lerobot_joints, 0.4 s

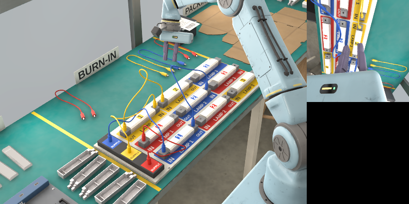R joints 31 49 14 69 -21 97 16, 611 -172 979, -17 41 -90, 92 38 0, 21. Torso joints 517. Base. Camera -180 798 1750, 53 -59 -61, -77 -64 -4
{"j1.pos": 30.5, "j2.pos": 49.4, "j3.pos": 14.3, "j4.pos": 68.9, "j5.pos": -21.0, "j6.pos": 96.7, "j7.pos": 16.2, "grip.pos": 29, "t1.pos": 517.4, "forward.pos": 0.0, "left.pos": 0.0, "turn_left.pos": 0.0}

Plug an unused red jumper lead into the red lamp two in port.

{"j1.pos": 21.0, "j2.pos": 48.1, "j3.pos": 13.1, "j4.pos": 68.6, "j5.pos": -26.3, "j6.pos": 87.9, "j7.pos": 18.3, "grip.pos": 29, "t1.pos": 517.5, "forward.pos": 0.0, "left.pos": 0.1, "turn_left.pos": 0.0}
